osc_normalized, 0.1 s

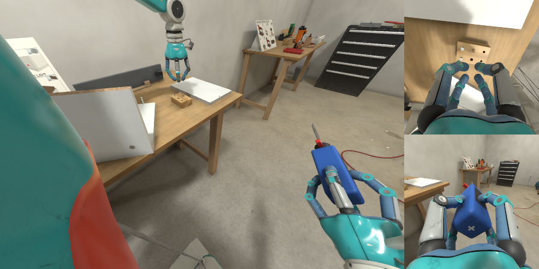R 408 -25 92, 89 46 3, 35 -62 -70, 34, tips 0 -23 122, 24 0 122, 0 25 122, -24 0 122. L 480 546 119, -1 0 -100, 80 -61 -1, 20, tips 0 17 123, 16 0 123, 0 -16 123, -16 0 123. Base. Head 45 42. Camera 136 59 324, 52 53 -67, 71 -71 0

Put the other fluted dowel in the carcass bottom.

[0.000, 0.000, 0.000, 0.000, 0.000, 0.000, 0.69, 0.000, 0.000, 0.000, 0.000, 0.000, 0.000, 0.000, 0.000, 0.000, 0.000, 0.000, 0.000, 0.012, -0.009, -0.038, 0.001, 0.004, -0.012, 0.68, 0.000, 0.000, 0.000, 0.000, 0.000, 0.000, 0.000, 0.000, 0.000, 0.000, 0.000, 0.000, 0.000, 0.000, 0.000, 0.000, 0.000]
